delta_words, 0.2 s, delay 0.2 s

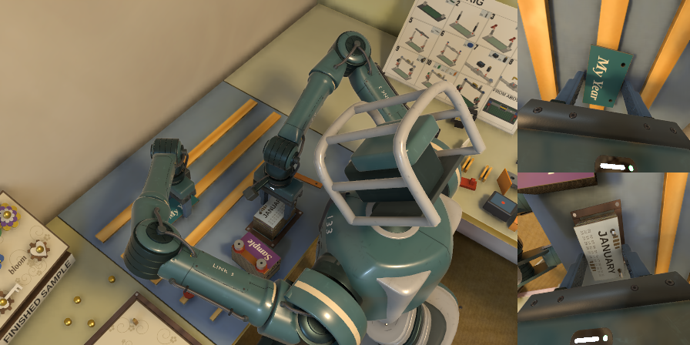R 68 991 663, 0 100 0, -80 0 60, 60. L -186 1034 696, 0 100 0, -76 0 66, 66. Base. Camera 1055, 2 79 61, 100 -3 0

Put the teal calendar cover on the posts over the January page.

R right 0 open 4 L right 0 close 9 B500500500
